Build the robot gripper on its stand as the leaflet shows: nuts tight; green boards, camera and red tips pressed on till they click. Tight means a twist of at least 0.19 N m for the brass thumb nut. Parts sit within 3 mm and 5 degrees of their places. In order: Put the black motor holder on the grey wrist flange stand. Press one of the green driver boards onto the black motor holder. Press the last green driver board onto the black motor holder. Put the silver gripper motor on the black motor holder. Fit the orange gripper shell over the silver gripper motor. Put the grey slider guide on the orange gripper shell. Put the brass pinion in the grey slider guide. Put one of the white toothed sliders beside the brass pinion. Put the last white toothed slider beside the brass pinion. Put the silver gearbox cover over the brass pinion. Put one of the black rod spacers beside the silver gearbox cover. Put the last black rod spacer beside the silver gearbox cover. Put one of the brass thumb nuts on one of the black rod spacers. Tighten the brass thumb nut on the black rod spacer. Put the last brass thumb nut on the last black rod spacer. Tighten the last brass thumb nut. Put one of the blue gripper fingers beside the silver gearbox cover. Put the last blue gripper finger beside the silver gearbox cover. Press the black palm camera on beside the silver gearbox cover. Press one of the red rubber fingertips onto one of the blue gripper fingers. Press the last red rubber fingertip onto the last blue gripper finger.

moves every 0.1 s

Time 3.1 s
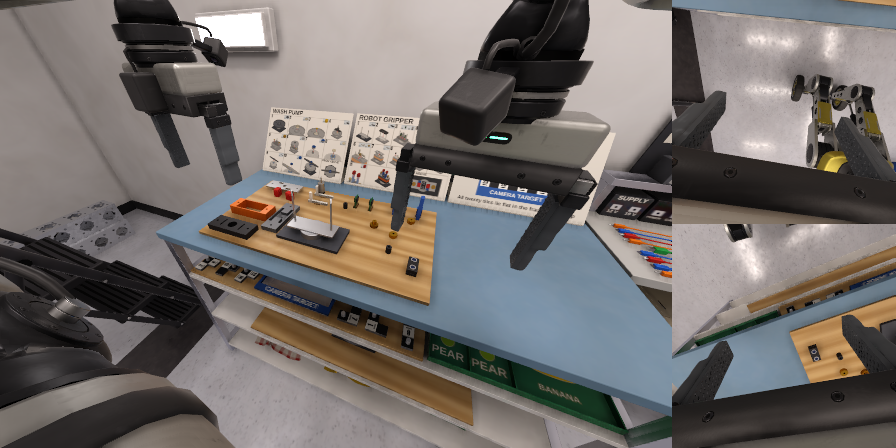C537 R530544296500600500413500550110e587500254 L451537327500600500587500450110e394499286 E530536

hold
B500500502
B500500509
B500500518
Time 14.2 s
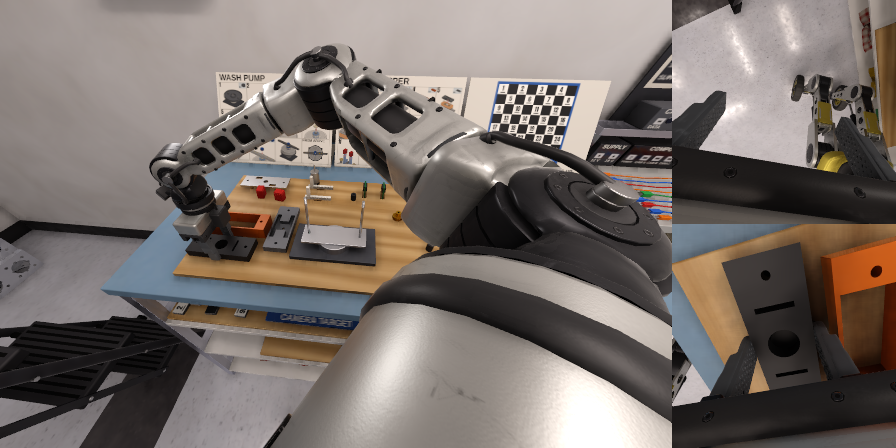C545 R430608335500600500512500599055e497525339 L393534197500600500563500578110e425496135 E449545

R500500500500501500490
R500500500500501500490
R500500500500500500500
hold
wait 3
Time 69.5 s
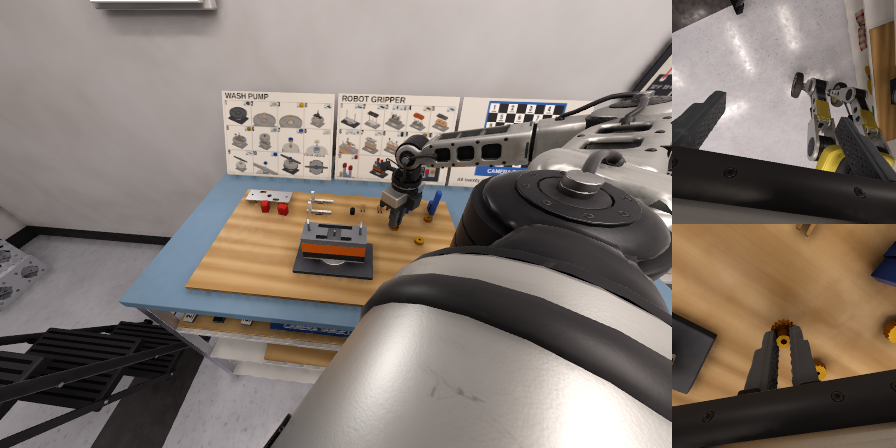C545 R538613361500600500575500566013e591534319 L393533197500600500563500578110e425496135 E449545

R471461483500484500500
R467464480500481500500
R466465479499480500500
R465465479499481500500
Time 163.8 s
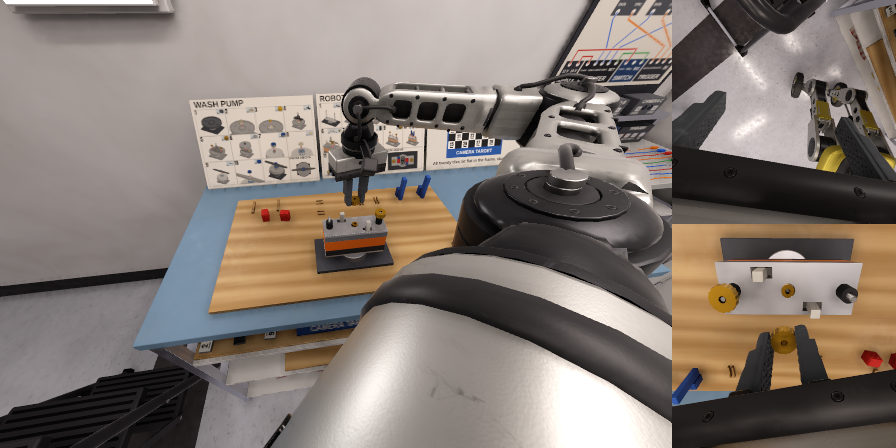C545 R508587352500600500410500456023e578532332 L393534197500600500563500578110e425496134 E449545

R474493481500459500500
R474495482500459500500
R475496482500460500500
R480498486500468500500
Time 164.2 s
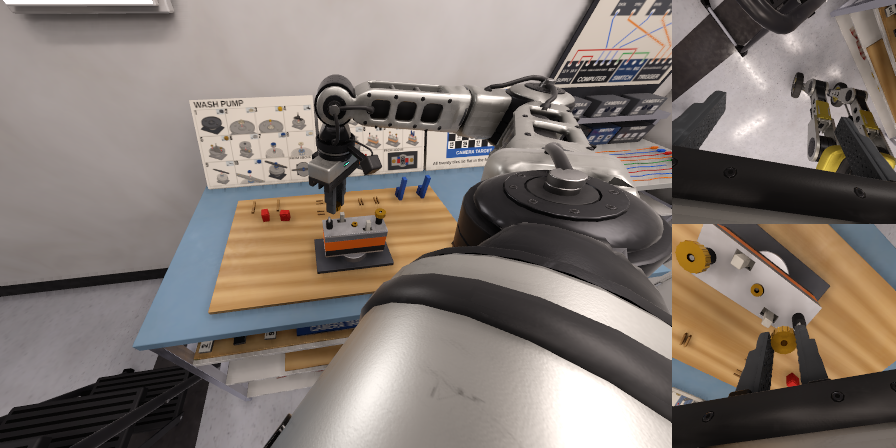C545 R497585344500600500451500413023e570534338 L393534197500600500563500578110e425496134 E449545

R487499490499478500500
R494500495499489500500
R498500499500497500500
hold
hold
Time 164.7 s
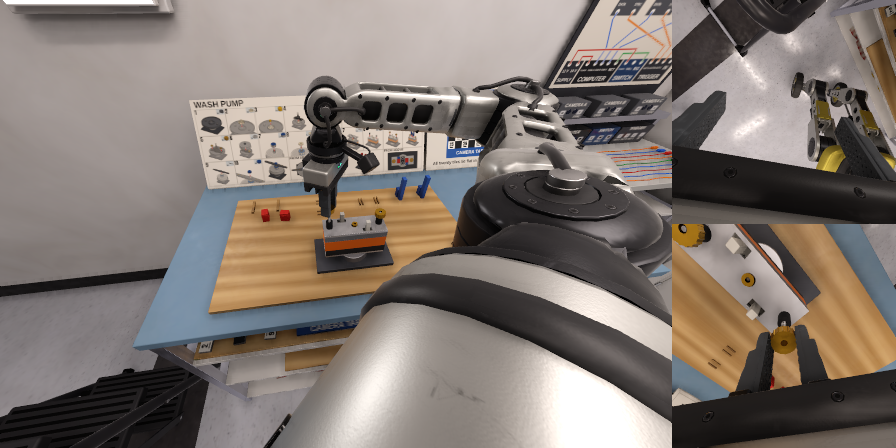C545 R494585343500600500465500407023e566535340 L393534197500600500563500578110e425496134 E449545

R500503500
R500506500
R500508500
R500509500
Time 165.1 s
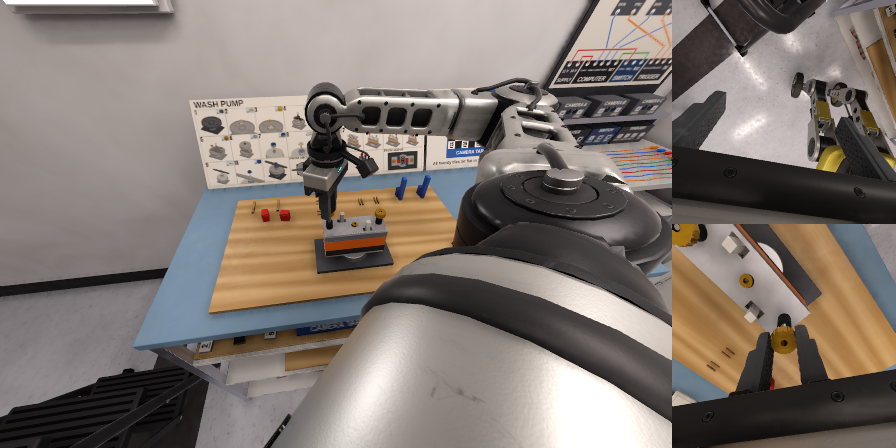C545 R494588343500600500464500407023e566535340 L393534197500600500563500578110e425496134 E449545

R500508500
R500506500
R500506500
R500506500
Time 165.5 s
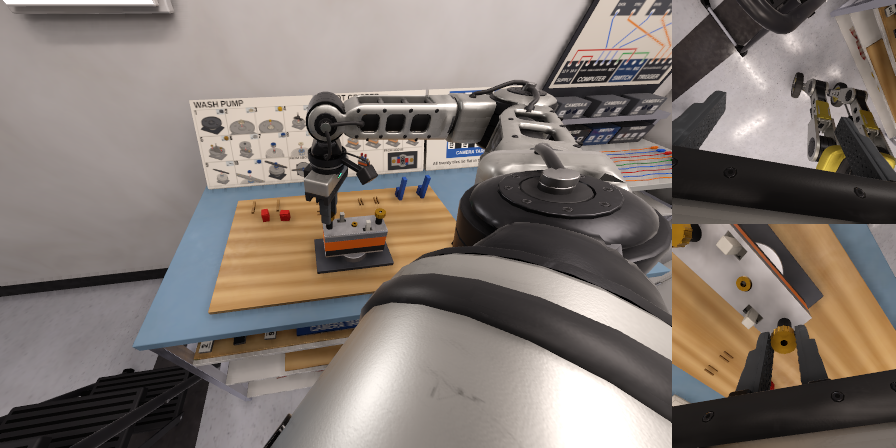C545 R494591343500600500464500407023e566536340 L393534197500600500563500578110e425496134 E449545

hold
hold
hold
R500502500500524500500
R499502500500548500500
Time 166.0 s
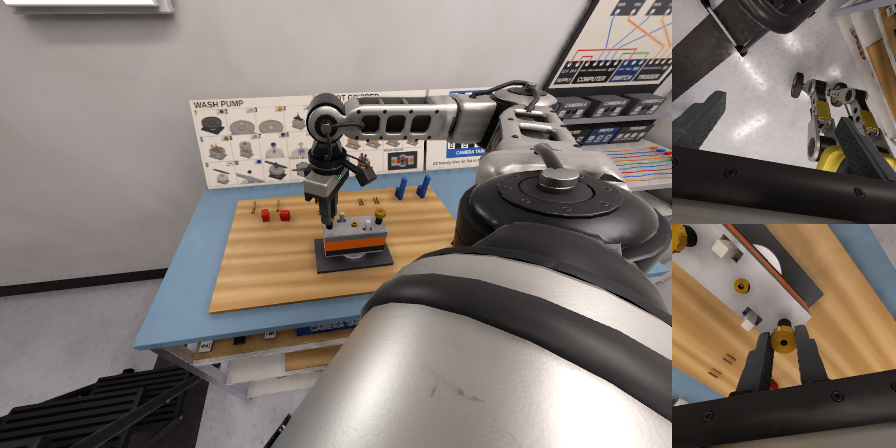C545 R494591343500600500452500413023e566536340 L393534197500600500563500578110e425496134 E449545

R499502500500557500500e499498501
R499502500500558500500
R499502500500558500500
R499502500500557500500
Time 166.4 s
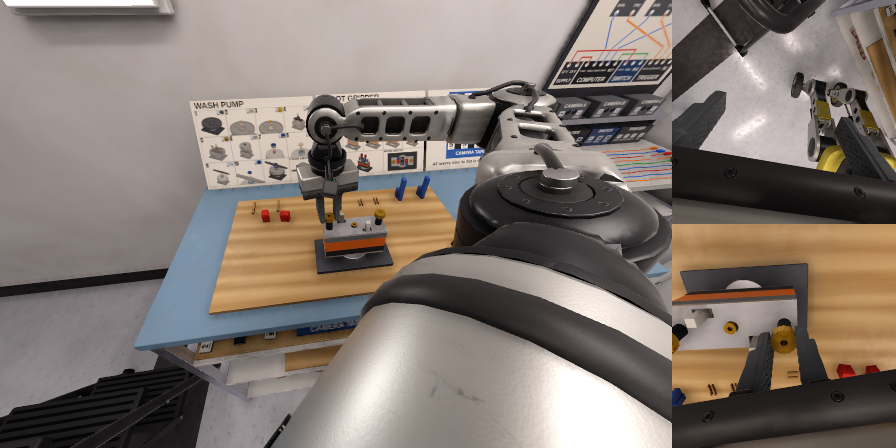C545 R494591343500600500402500480023e566536340 L393535197500600500563500578110e425496134 E449545

R499502500500557500500
R499502500500558500500
R499502500500558500500
R499502500500558500500
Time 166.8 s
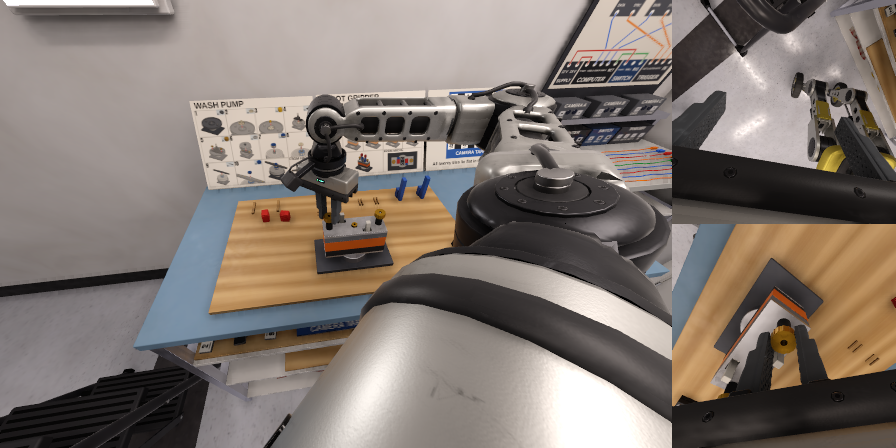C545 R494591343500600500421500561023e566536340 L393535197500600500563500578110e425496134 E449545

R499502500500558500500
R498502500500557500500
R498502500500557500500e499497500 Le501500500
R498501500500558501500
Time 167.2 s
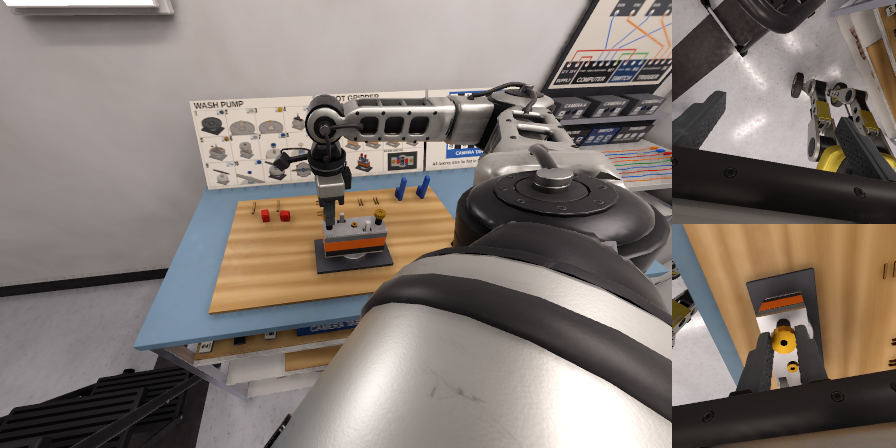C545 R494591343501600500494500600023e566536340 L393535197500600500563500578110e425496134 E449545

R499501501500558501500
R499501501500558500500
R499501501500558500500
R499501501501558500500
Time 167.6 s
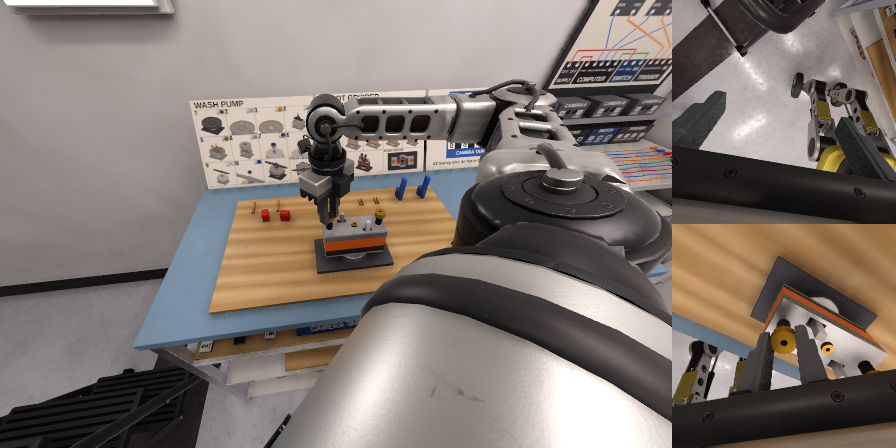C545 R494591343500600499572500569023e566536340 L393535197500600500563500578110e425496134 E449545

R499501501501558500500
R499501501500557500500
R499501501500557500500
R499501501500558500500
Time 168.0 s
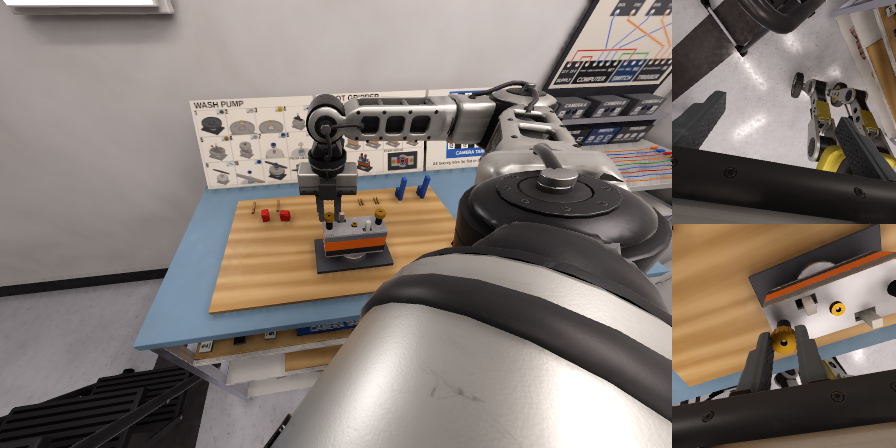C545 R494591343500600500600500490023e566536340 L393535197500600500563500578110e425496134 E449545

R499501501501558500500
R499501501501558500500
R499501501500558500500
R499501500500554501500e501497501
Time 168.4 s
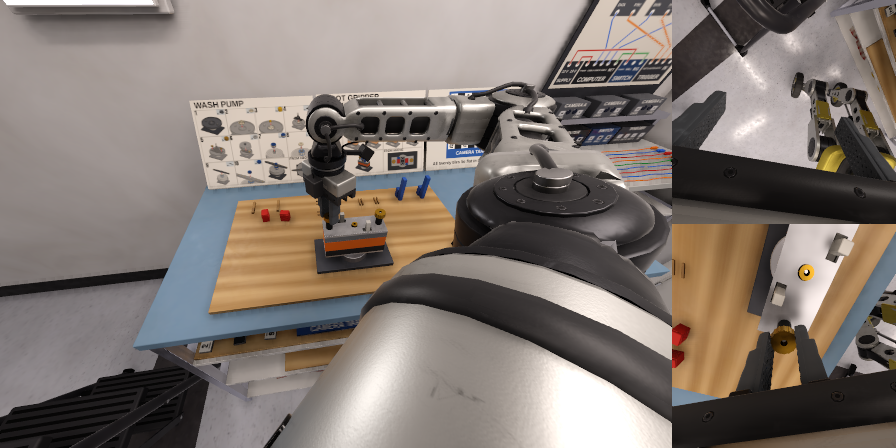C545 R494591343500600500557500418023e566536340 L393535197500600500563500578110e425496134 E449545

R499501500500534501500
R499501500500512500500
hold
hold
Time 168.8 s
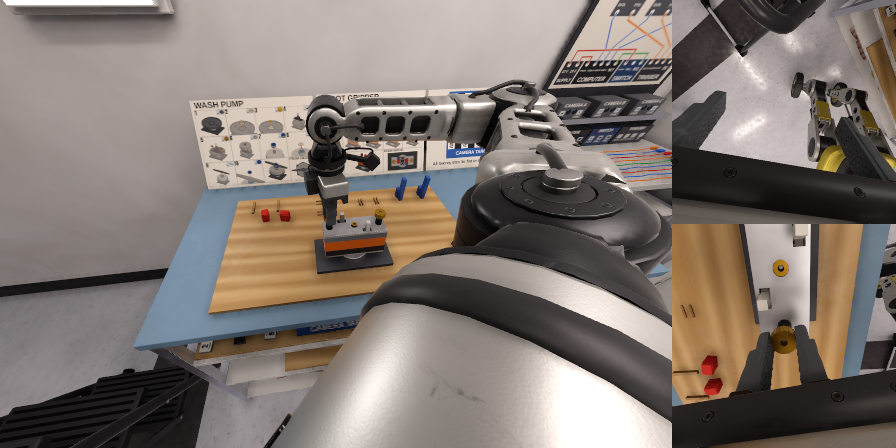C545 R494591343500600500530500405023e566536340 L393535197500600500563500578110e425496134 E449545

R499501501500499500510
R499501501500494500500
R500501500500474500500
R500500500500453500500
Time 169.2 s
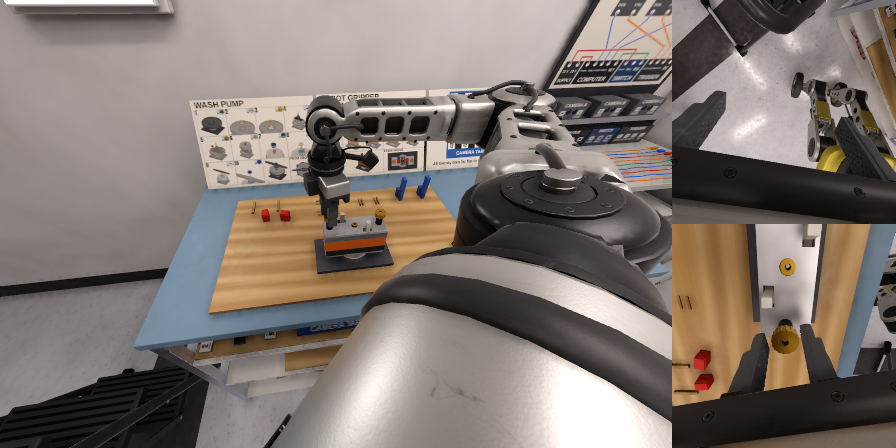C545 R494592343500600500546500411033e566536340 L393535197500600500563500578110e425496134 E449545

R500500500500444500500
R500500500500443500500
R500500500500442500500
R500500500500442500500
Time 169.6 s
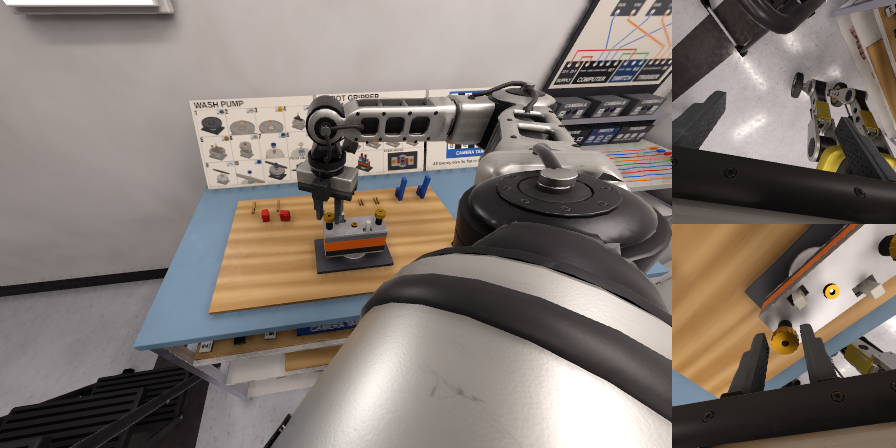C545 R494592343500600500599500488033e566536340 L393535197500600500563500578110e425496134 E449545

R500500500500442500500
R500500500500442500500
R500500500500442500500
R500500500500442500500
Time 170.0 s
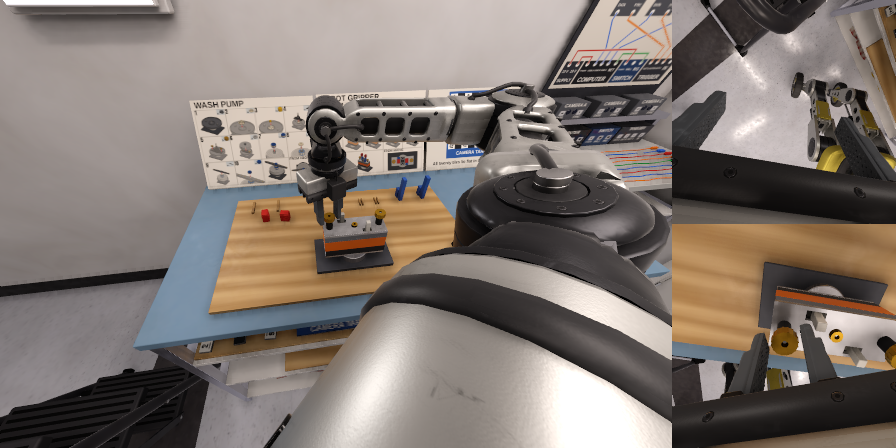C545 R494592343500600500580500560033e566536340 L393535197500600500563500578110e425496134 E449545

R499500500500442500500e500497500 Le501500500
R500500500500442500500
R500499500500442500500
R500500499500442500500
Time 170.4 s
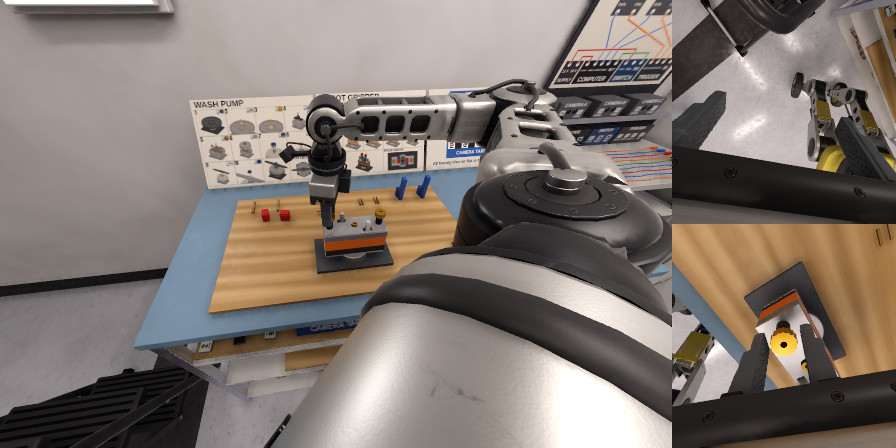C545 R494591343500600500505500600033e566536340 L393534197500600500563500578110e425496134 E449545

R500500500500442500500
R500500500500442500500
R500500500500442500500
R500500500500442500500
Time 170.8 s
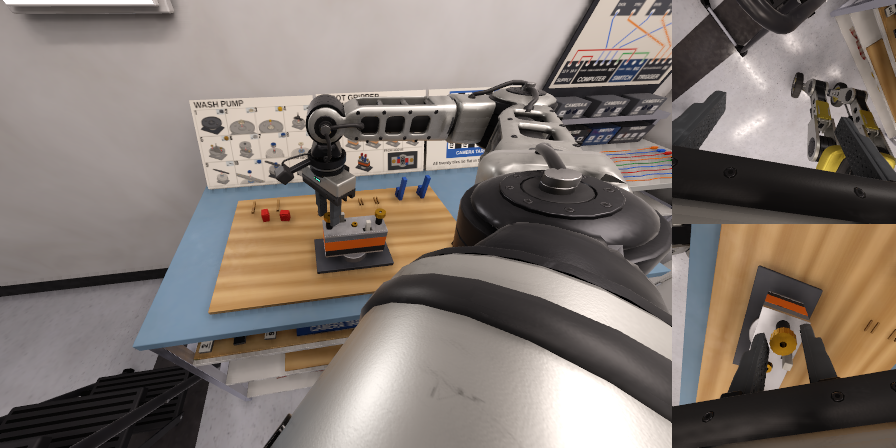C545 R494591342500600500426500567033e566536340 L393534197500600500563500578110e425496134 E449545

R501500500500442499500
R501500500500442499500
R500500500500442500500
R500500500500442500500e501497501
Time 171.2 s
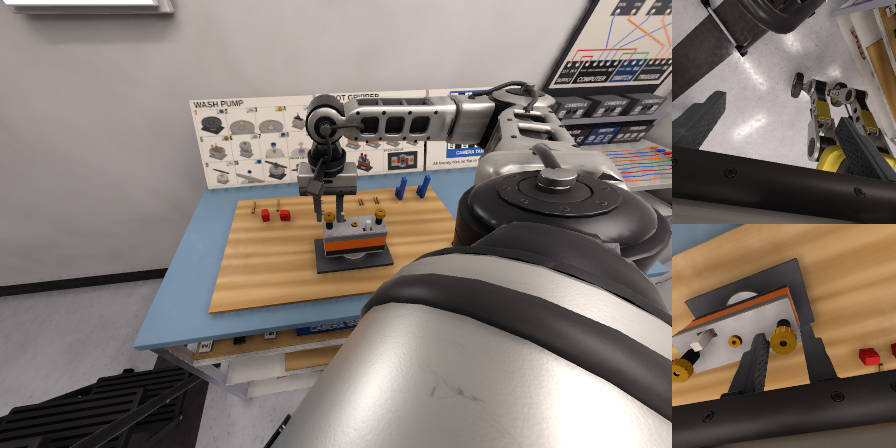C545 R494591342500600500401500486033e566536340 L393534197500600500563500578110e425496134 E449545

R500500500500442500500
R500500500500442500500
R500501500500442500500
R500500500500446500479
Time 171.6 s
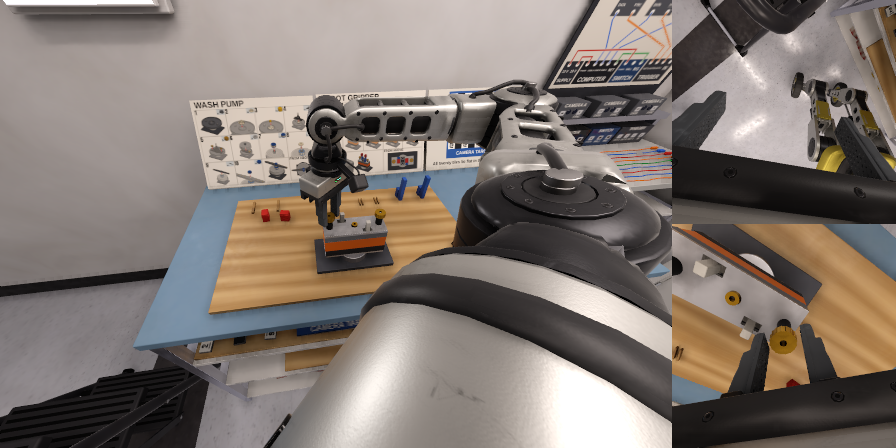C545 R494592342500600500448500415033e566536340 L393535197500600500563500578110e425496134 E449545

R500500501500468499500
R500500500500494499500
R500500500500524500500
R500500500500547500500
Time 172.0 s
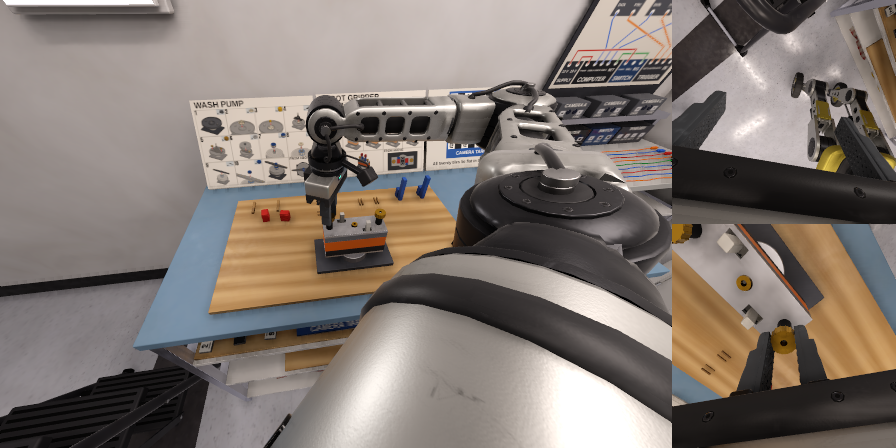C545 R494592343500600500459500409022e566536340 L393535197500600500563500578110e425496134 E449545

R500500500500556500500
R500500500500558500500
R500500500500558500500
R499500499500558500500
